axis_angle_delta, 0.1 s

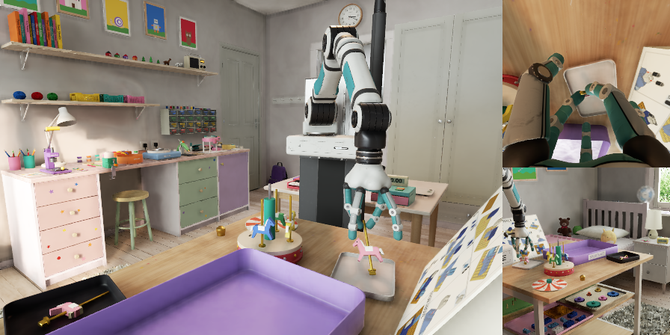R 556 344 105, 0 0 -100, 84 55 0, 140, tips 0 -66 153, 10 -3 148, 49 68 148, -49 68 148, -10 -3 148. Base. Camera 1311 545 362, -80 -58 -16, -58 81 -1

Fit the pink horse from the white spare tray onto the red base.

gripper: 9.3; thumb: 0.0 3.6 -0.3; index: -0.1 0.0 0.0; middle: -1.2 -1.7 0.4; ring: 1.2 -1.7 0.4; little: 0.2 0.0 -0.1
